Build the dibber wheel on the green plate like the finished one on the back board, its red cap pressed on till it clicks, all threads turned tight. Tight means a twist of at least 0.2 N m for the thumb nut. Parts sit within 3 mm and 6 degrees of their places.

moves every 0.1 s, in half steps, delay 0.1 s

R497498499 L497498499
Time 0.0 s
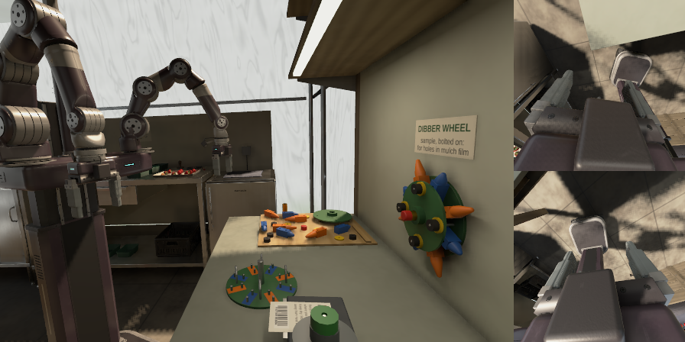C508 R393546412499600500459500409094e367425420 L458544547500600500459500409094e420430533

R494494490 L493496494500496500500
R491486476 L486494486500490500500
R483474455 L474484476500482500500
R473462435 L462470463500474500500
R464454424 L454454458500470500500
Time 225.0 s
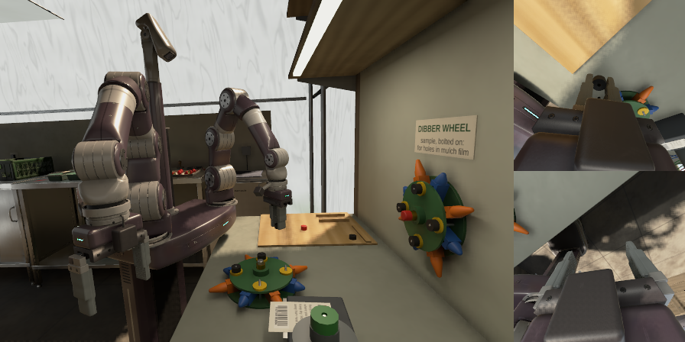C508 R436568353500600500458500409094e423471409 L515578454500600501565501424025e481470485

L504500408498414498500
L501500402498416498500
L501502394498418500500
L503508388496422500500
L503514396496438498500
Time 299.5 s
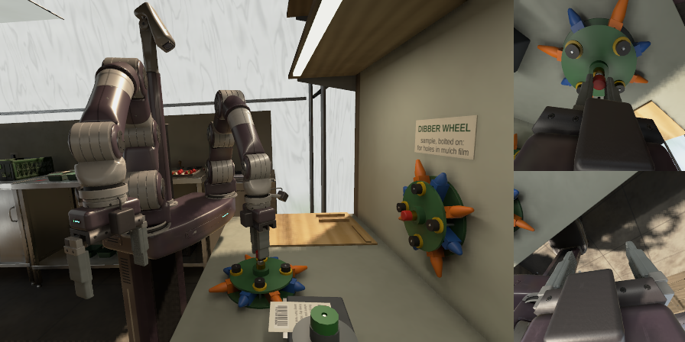C508 R436560353500600500458500409094e423463409 L500579408501600500452500588024e480476457

hold
hold
L498502502
L498506502
L498508502
L500510502
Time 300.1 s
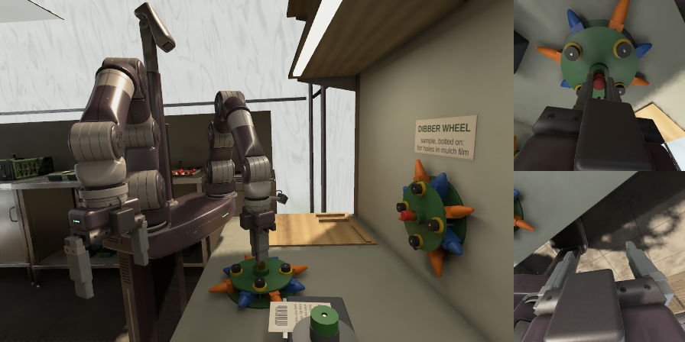C508 R436560353500600500458500409094e423463409 L500581408501600500452500588024e480477456

L500508502
L500506502
L500508502
L500510502
L498510502
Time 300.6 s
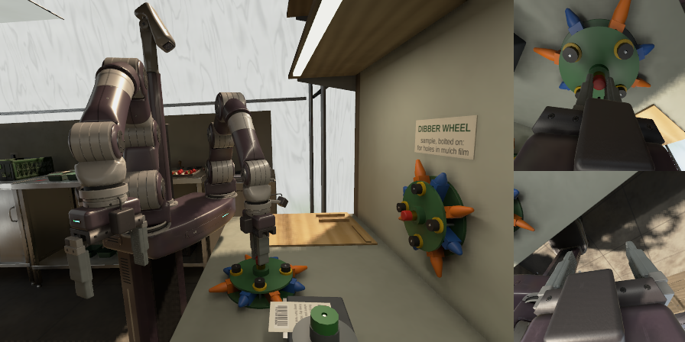C508 R436560353500600500458500409094e423463409 L500583408501600500452500588024e480478455

L498514502
L498520502
L498522502
L500520502
L500514502
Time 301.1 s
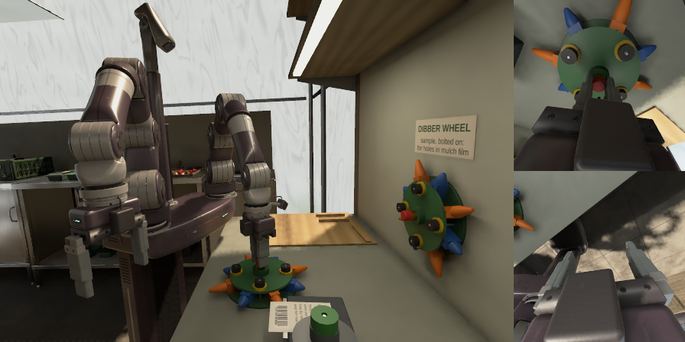C508 R436560353500600500458500409094e423463409 L500585408501600500452501588025e480479454

hold
hold
L500502502
L500494502
L500492502
hold
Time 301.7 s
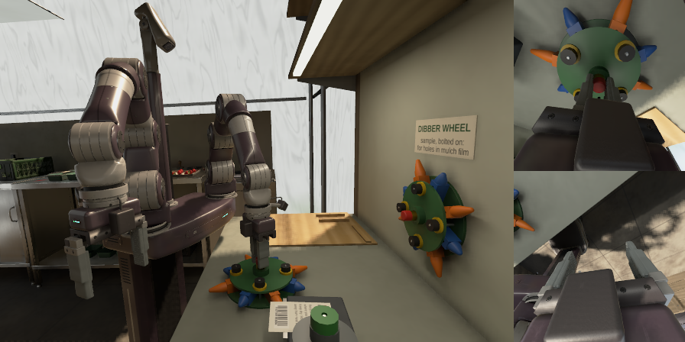C508 R436560353500600500458500409094e423463409 L500585408500600500452500588024e480479454

hold
L500492502500500500510
L500492502500500500508
hold
hold
L498492502
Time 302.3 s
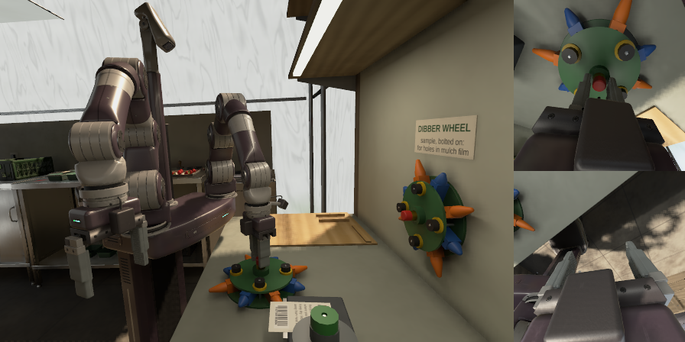C508 R436560353500600500458500409094e423463409 L500584408501600500452501588032e480479454

L498478502
L498456506
L496432510
L491416524500500500540
L481414546500502500540
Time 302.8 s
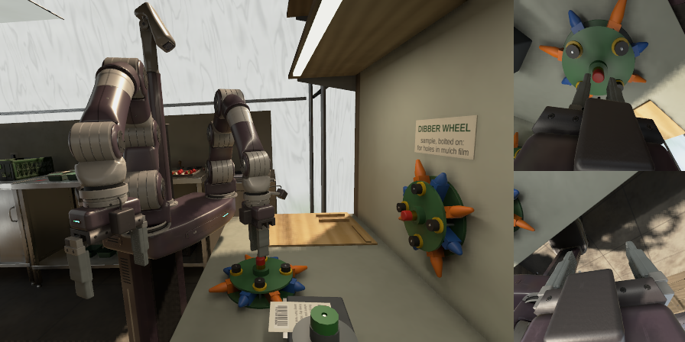C508 R437560353500600500458500409094e423463409 L500575409501600500452501588032e479474459

L472424569500502500540
L464442587
L462466593
L464488587
L472502571
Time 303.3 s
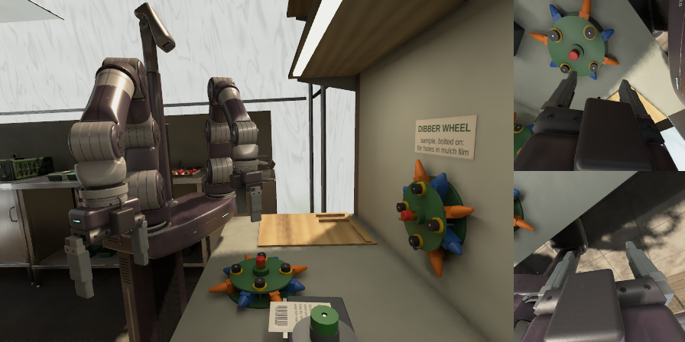C508 R436560353500600500458500409094e423463409 L492558427501600498453502588079e470461481

L481510546
L491510524
hold
L500502504
hold
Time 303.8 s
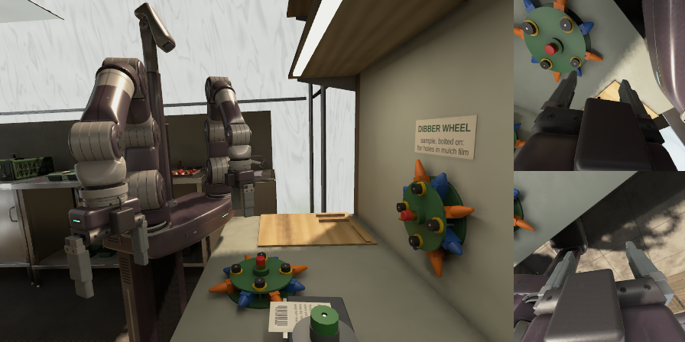C508 R436560353500600500458500409094e423463409 L487559438501600499453501588079e467459489

hold
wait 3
L500500504
hold
hold
hold
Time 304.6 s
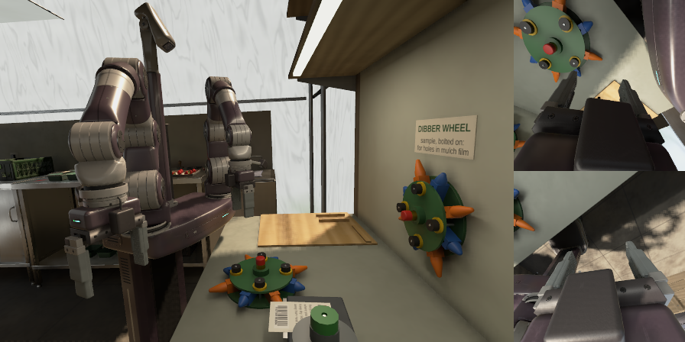C508 R436560353500600500458500409094e423463409 L487559439501600500453501588079e467459489

hold
hold
hold
hold
hold
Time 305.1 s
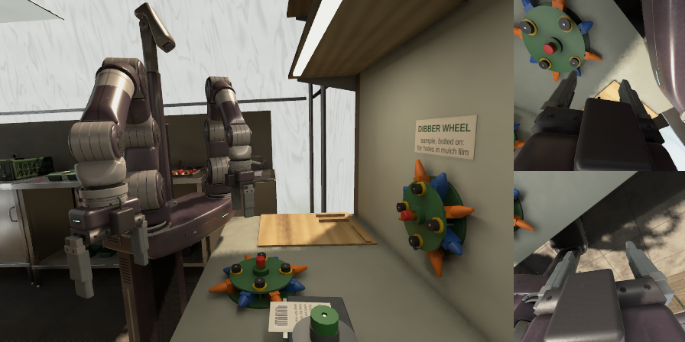C508 R436560353500600500458500409094e423463409 L487559439501600500453501588079e467459489

hold
hold
hold
hold
hold
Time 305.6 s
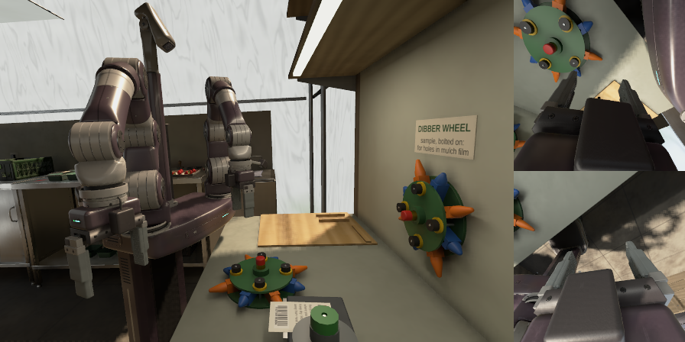C508 R436560353500600500458500409094e423463409 L487559439501600500453501588079e467459489

done
